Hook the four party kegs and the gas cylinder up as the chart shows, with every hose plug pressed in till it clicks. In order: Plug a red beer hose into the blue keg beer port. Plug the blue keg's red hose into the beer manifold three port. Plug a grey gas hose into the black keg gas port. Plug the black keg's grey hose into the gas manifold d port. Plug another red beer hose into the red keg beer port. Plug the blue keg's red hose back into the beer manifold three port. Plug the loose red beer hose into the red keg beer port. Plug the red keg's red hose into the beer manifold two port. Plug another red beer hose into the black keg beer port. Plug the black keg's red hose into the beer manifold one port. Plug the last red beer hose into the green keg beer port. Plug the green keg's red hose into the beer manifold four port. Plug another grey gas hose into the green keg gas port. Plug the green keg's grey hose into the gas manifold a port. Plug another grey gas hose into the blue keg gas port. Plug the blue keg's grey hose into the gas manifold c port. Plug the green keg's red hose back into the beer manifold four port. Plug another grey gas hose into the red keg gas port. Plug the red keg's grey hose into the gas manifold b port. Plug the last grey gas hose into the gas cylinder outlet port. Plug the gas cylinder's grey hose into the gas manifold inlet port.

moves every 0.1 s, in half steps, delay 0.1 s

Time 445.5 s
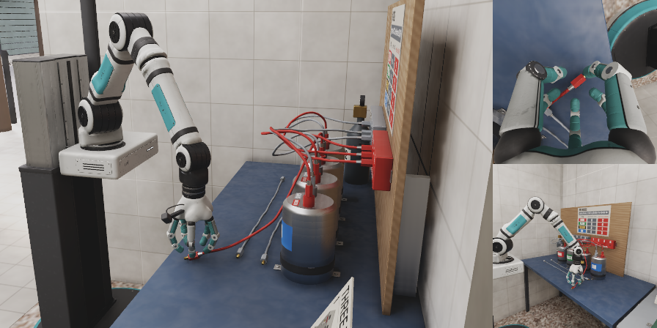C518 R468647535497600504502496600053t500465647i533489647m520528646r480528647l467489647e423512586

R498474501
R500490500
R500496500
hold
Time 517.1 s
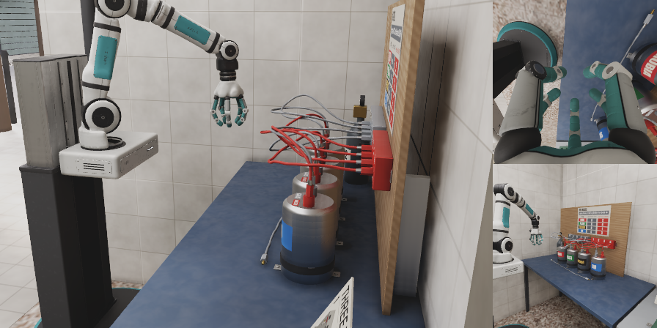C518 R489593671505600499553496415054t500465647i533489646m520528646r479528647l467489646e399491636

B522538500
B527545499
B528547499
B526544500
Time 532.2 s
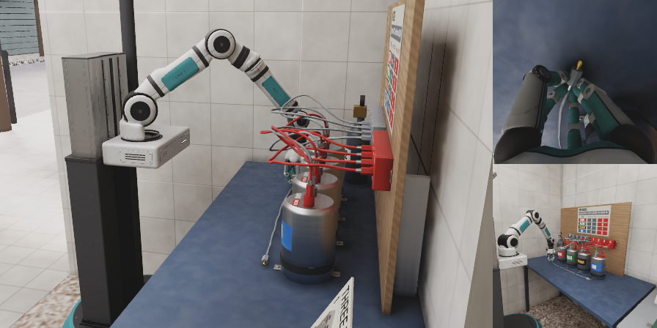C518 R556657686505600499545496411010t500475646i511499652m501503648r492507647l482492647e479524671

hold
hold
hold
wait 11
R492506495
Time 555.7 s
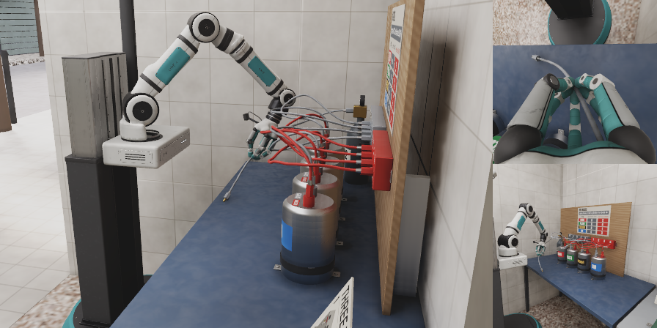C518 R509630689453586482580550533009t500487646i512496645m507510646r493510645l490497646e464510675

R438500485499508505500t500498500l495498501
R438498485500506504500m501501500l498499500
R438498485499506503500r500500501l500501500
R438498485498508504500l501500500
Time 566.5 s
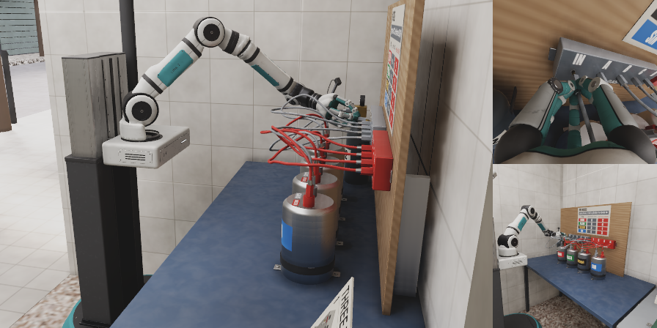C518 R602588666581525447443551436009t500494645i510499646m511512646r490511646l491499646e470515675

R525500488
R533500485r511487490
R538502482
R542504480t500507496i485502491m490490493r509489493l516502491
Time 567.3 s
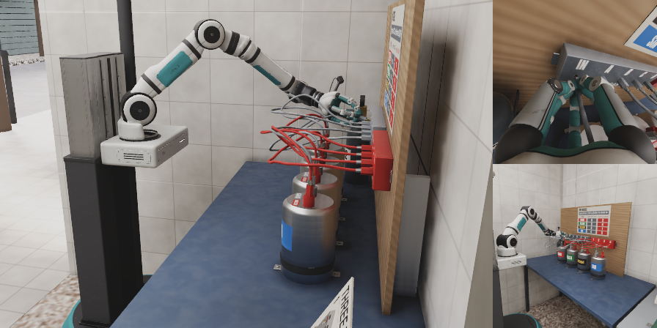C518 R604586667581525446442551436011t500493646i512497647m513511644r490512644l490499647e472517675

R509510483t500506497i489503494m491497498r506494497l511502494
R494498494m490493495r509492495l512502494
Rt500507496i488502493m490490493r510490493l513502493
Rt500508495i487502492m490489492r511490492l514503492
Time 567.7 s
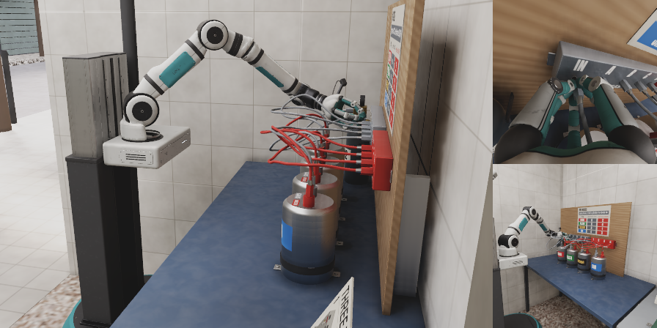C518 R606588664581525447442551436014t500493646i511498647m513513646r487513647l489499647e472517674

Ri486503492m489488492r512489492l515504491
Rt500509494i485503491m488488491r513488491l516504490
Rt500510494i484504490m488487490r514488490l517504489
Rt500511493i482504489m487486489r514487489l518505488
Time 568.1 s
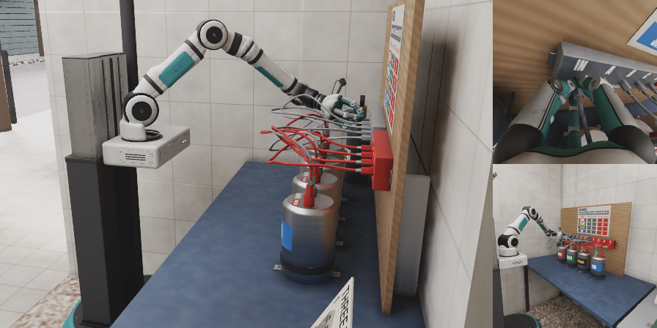C518 R606588665581525447443551436013t500493646i511497647m514512646r488513646l490499647e472517674

R496496500m486485489r515486489l519505488
Rt500512493m486485488r515486488
hold
hold
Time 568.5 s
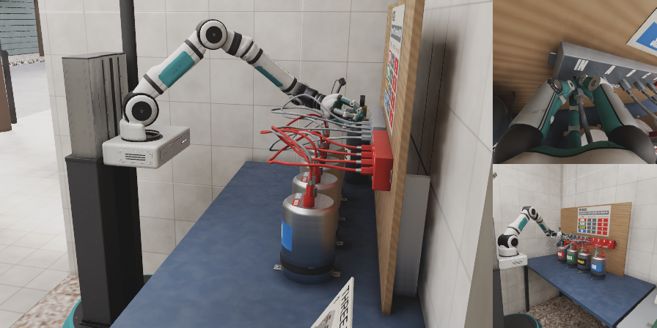C518 R605588665581525447443551436012t500493646i511497647m514511646r488513646l490499647e472517674

hold
hold
hold
hold
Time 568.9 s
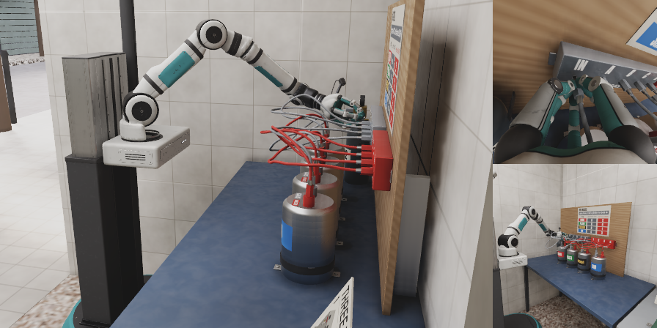C518 R605588665581525447443551436012t500493646i511497647m514511646r488513646l490499647e472517674

hold
hold
hold
Rt500511493m485485487l518505489
hold
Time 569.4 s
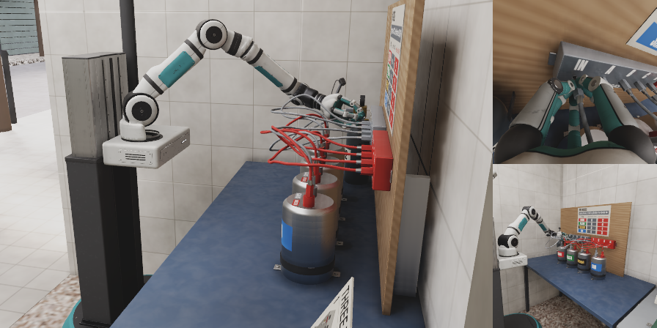C518 R605588665581525447443551436012t500493646i511497647m514511646r488513646l490499647e472517674

hold
hold
hold
hold
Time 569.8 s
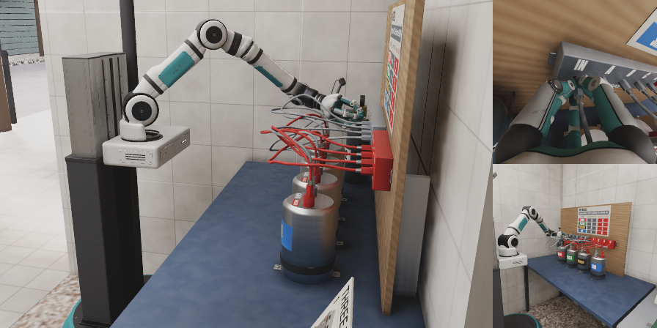C518 R605588665581525447443551436012t500493646i511497647m514511646r488513646l490499647e472517674

R484498500
R474498504
hold
R496498498
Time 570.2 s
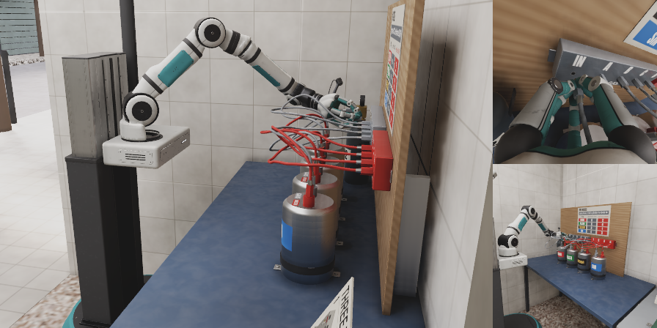C518 R602588666581525447443551436012t500493646i511497647m514511646r489513646l490499647e470515675

R502498496i483504490m484485487r515485487l518504489
R502496496
R501496497
hold
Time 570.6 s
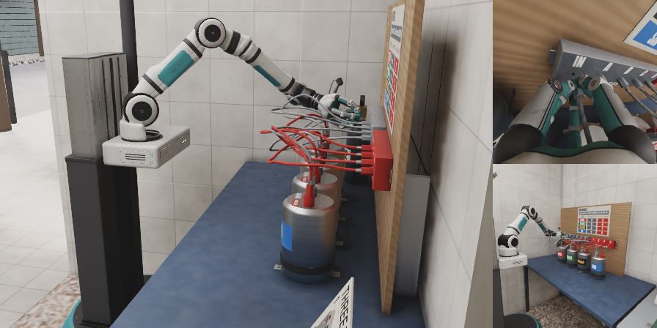C518 R603588665581525447443551436012t500493646i511497647m514511646r489513646l490499647e470515674

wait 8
Ri484505490m483485486l517504489
hold
hold
R504496500500498500500
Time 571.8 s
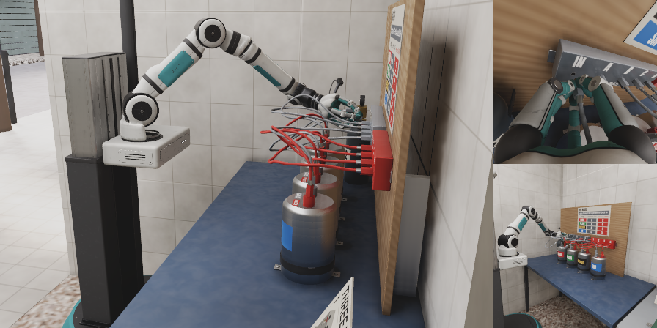C518 R603588665581525447443551436012t500493646i511497647m514511646r489513646l490499647e470515674

R513494502501498502500
R513494499501498502500
R511496496
R508500490
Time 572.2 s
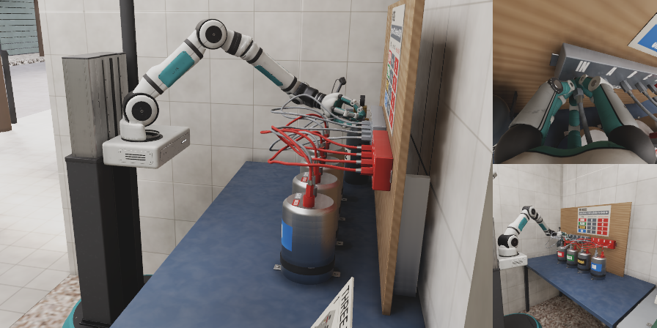C518 R606587666582526448443551435012t500493646i511497647m514511646r489513646l490499647e471516674

R506502490
R507502489i484504491r516485487l517503490
R511504487
R513504487
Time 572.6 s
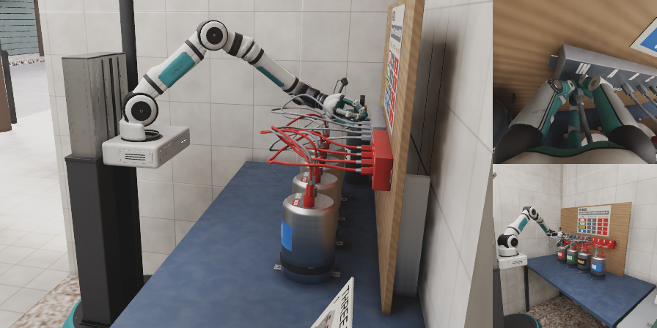C518 R608588665582525449444551435012t500493646i511497647m514511645r489513646l490499647e473517674

R512504488
Ri480506487m485489491r512486490l520504487
hold
hold
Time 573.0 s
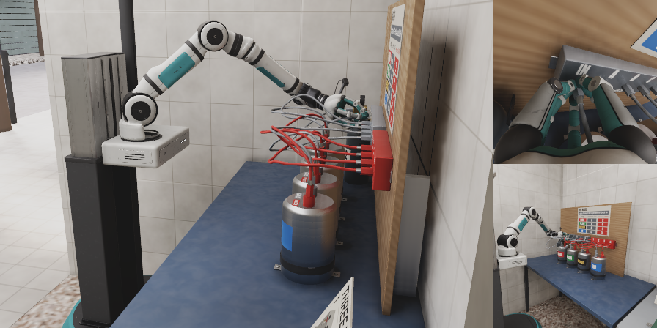C518 R608588665582525449444551435012t500493646i511497647m514511646r488513646l490499647e473518674

Rt500506496i490503494m492494495r507492495l510502494
Rt500499500i500499500m500499500r501500500l500499500
Ri501499500m501500500r500500499
Rt500499500r500500499l500499500
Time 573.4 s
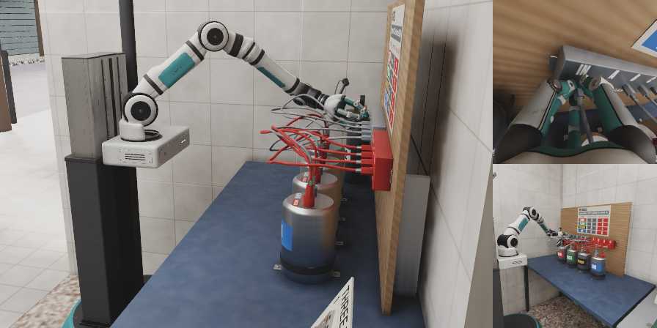C518 R609588664582525449443551435015t500492646i512497647m515512646r487514647l489499647e473518674

Rt500499500i500499500m500500499r500500499l500500499
Ri501499500m500501499r500501500l499500500
Rt500494500i505497500m502504499r498504500l496498499
Rt500489500i507496500m501508500r498506500l494496499
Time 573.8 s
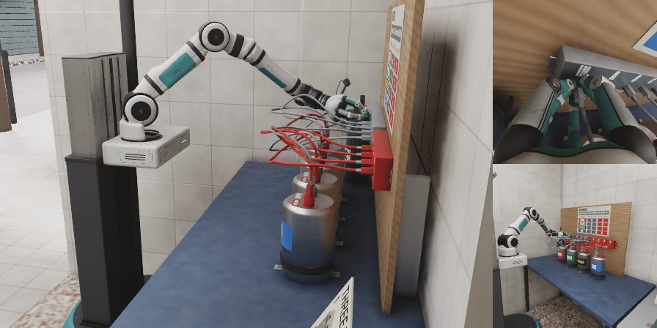C518 R609588664582525448443551435017t500491645i513497646m516513646r486515646l487498647e474519673

Rt500487501i507496501m500507501r499505500
Rt500487502i507497501m499504501r500502500l497497500
Rt500491504i505498502m498502501
Rt500496504i502499502m496498501r503497501
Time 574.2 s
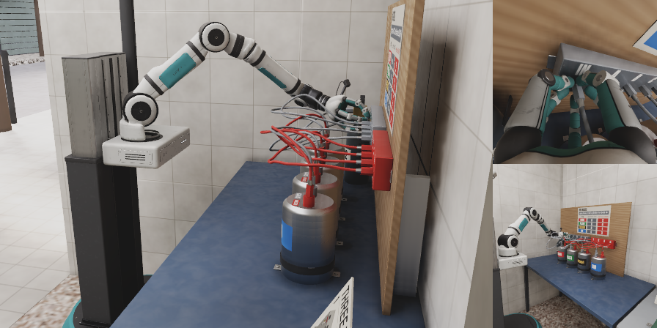C518 R609589663582526448443551435028t500484643i517494645m516520646r485520646l482495646e474519673

Ri500500501r503497500
Rm497496500r503496500
R501496497500502500500t500498502i497500499m497496498r503496498l504501499
R496496498501504502500t500502499i490503495m493490494r506491495l511504495
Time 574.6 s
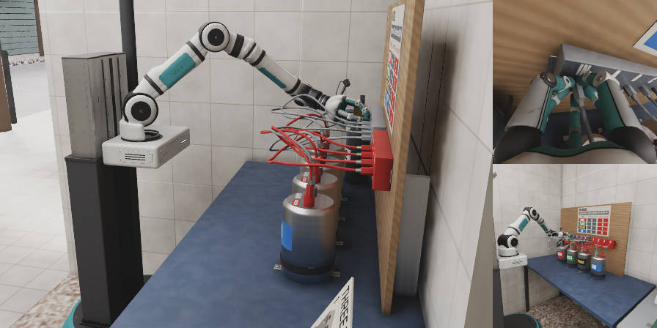C518 R609589663582526448443551435022t500486644i517495646m513518647r488517647l482494646e474519673

R491494501502508503500t500507496i484505491m490486490r509487491l516505491
R485492502501512506500t500495502i503499501m499498500r500500501l497499501
R480492505501514506500t500493504i506499503r500503502l493498503
R477494504501516506500t500492504i507499503m500501502r500504503l492498504
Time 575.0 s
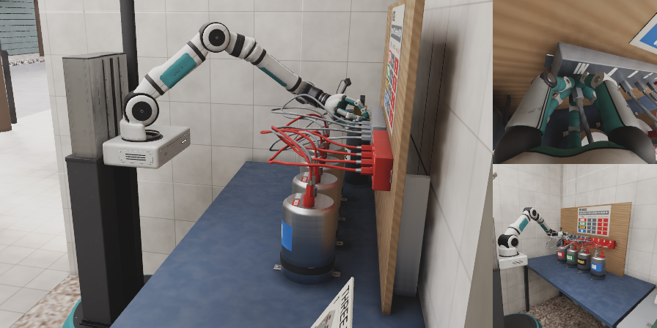C518 R608588663577529443437549440018t500485644i514495645m511514646r488513646l487495644e474519675

R481494504501514506500t500501500i497501499m497496498r504497498l503501499
R489498502t500509495i487504493m492491493r508490493l513504493
R493498500501504502500t500515492i480506489m489486489r511485489l520507489
Rt500512494i484505491m492489492l515505491
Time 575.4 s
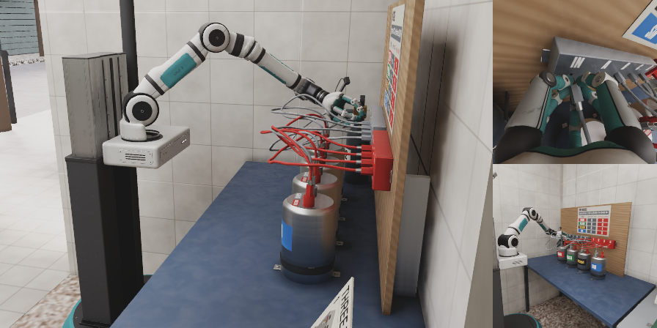C518 R604588664571532438431547445015t500484645i515496645m508512644r491512645l487495645e474519676

Ri484503491r509489492
hold
hold
Ri484502491l515504491
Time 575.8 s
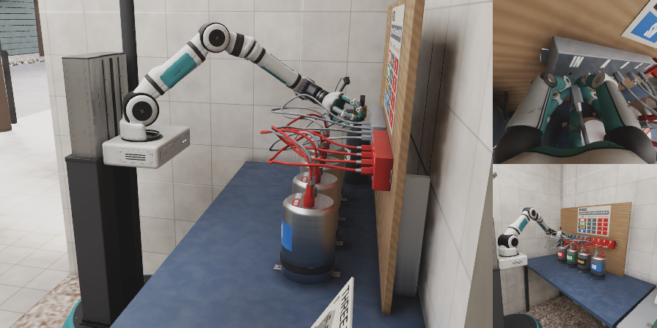C518 R604588664571532437431547446013t500485645i514497645m508512644r491512644l487496645e474519677

hold
hold
hold
hold
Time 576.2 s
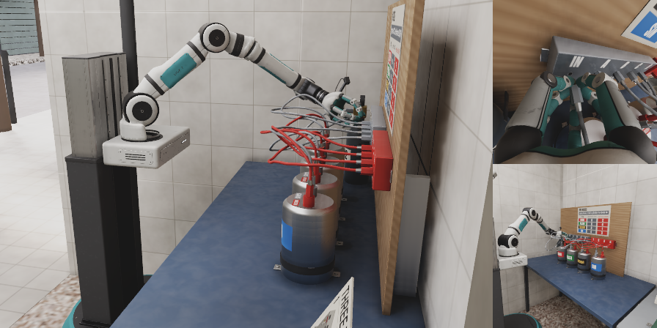C518 R604588664571532437431547446013t500485645i514497645m508512644r491512644l487496645e474519677

R502496499
R510496497
R515498494i484501491m495490494r509490493
R518498492
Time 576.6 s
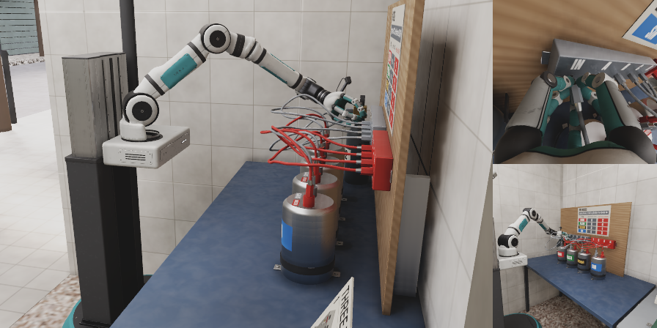C518 R606588664571532437431547446013t500485645i514497645m508511644r491512644l487496645e474520677

R515496494
R507498496
R499498498
R492498498
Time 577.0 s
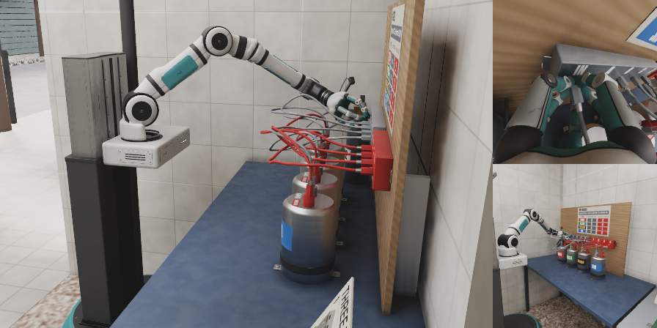C518 R608588663571532437430547446013t500486645i514497645m508511644r492512645l487497644e476522676

R487498501
R483496503
R485496502
Ri483501491m494490494r507490493l515503491
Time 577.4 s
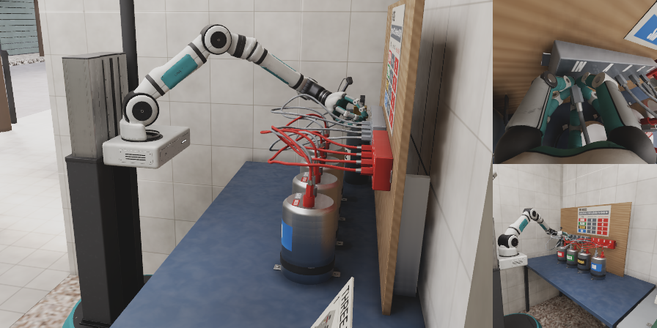C518 R606588664571532437431547446013t500485645i515497645m508511644r492512645l487497644e475521677

hold
hold
hold
R485496502
R476496503
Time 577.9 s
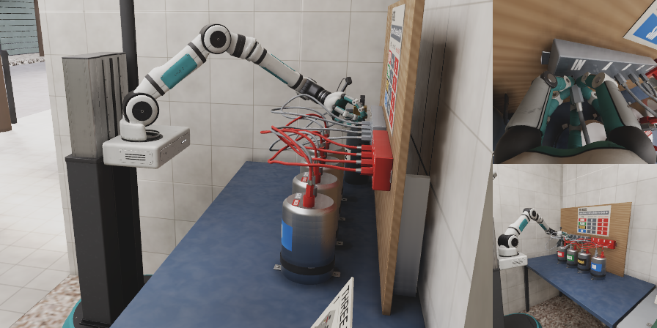C518 R606588664571532437431547446013t500485645i515497645m508511644r492512645l487497644e475520677

hold
R497498499i482500490l516503490
R503500498
R502498496
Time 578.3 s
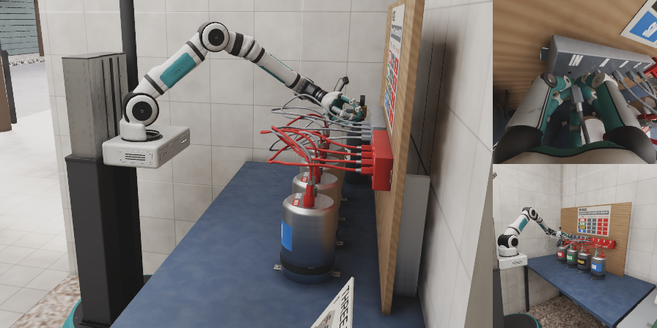C518 R603588664571532437431547446013t500485645i514496645m508511644r492512645l487496644e473519677

hold
R497496499
hold
hold
R490476499505502497500t500510494r507491494
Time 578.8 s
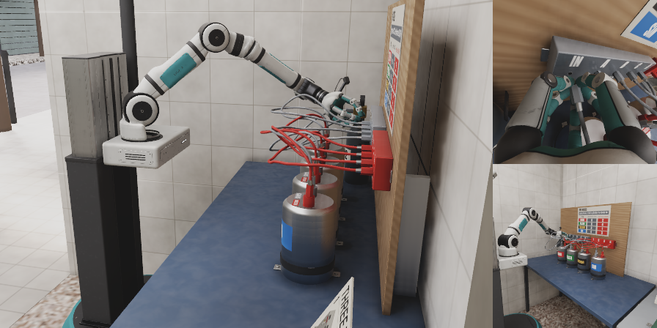C518 R604588664571532437431547446013t500485645i514496645m508511644r492512645l487496644e473519677

R482454501511504491500
R473430505519506484500
R464420505527510482500
R451416503533512481500
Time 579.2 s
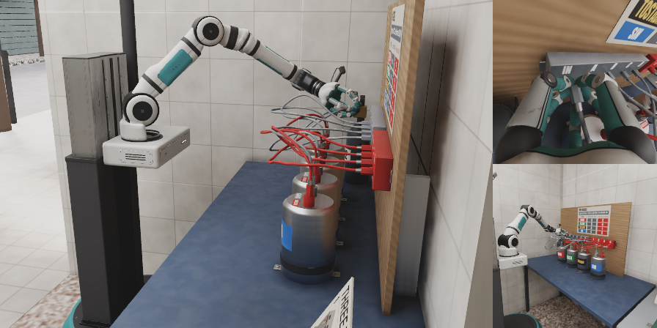C518 R600577665572533438433559454013t500485645i514496645m508511644r492512645l487496644e468514676

R441422502536514479500
R428434500539516479500
R417448500541516483500
R408464498540518486500
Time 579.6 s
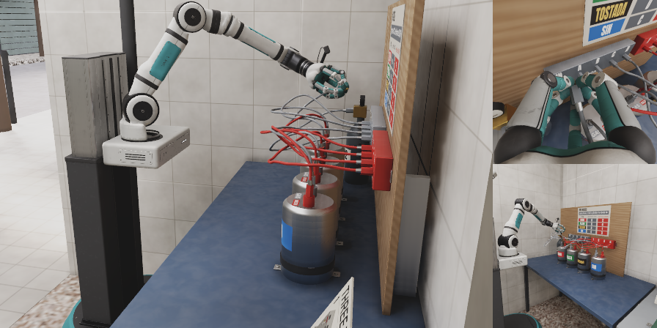C518 R586562666571539441441578480013t500485645i514496645m509511644r492512645l487496644e454502672

R405476496539518487500
R404486494538520489500
R401490493539520491500
R401496493538520489500
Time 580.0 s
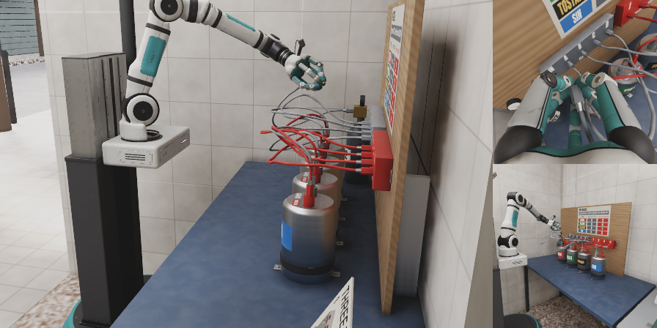C518 R565557666567549445449585512013t500485645i514496645m509511644r492512645l487497644e435494666

R401498493538520489500i482501489m494491494r506491494l517502490
R403500492539522491500
R403500492539522491500
R403508492537524492500
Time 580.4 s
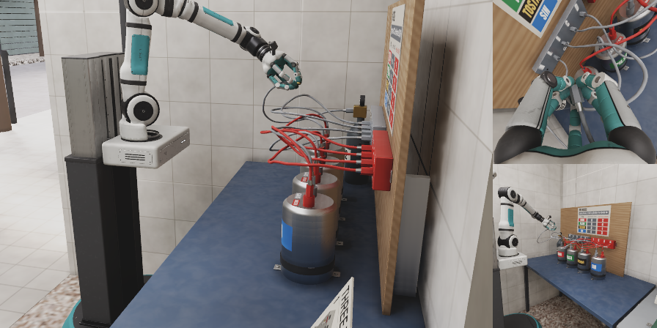C518 R544557665564558450460581544013t500485645i514496645m509511644r492512645l487496644e416490659

R404518491536530495500
R413534491531536501500
R423548487527542507500
R431560485525542511500r505492495
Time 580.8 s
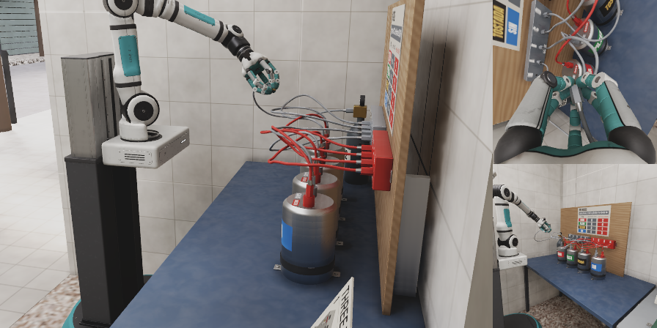C518 R523563663555568452477568570013t500485645i514496645m509511644r492512645l487496644e401490653

R434566483522540510500
R439572483521540508500
R442574481523538507500
R446576479524538505500
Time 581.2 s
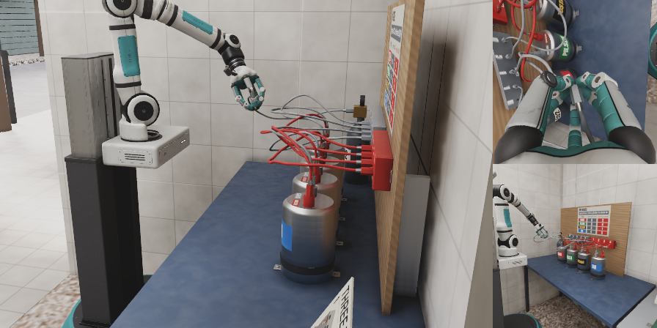C518 R509579660535580451497553584013t500485645i514496645m509511644r492512645l487496644e400490652

R447576478524540502500
R448576479526540501500
R448576479524544502500
R452578477522548506500
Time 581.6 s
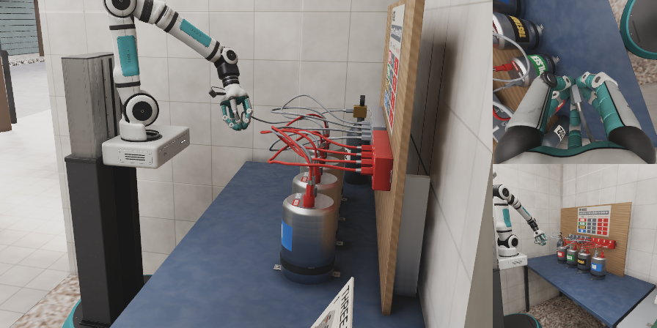C518 R497596656520588458524537590013t500485645i514496645m509511644r492512645l487496644e400490653

R456580480519550509500m494492495l517501489
R462580483513552513500
R467582483508554518500
R474584483506554522500
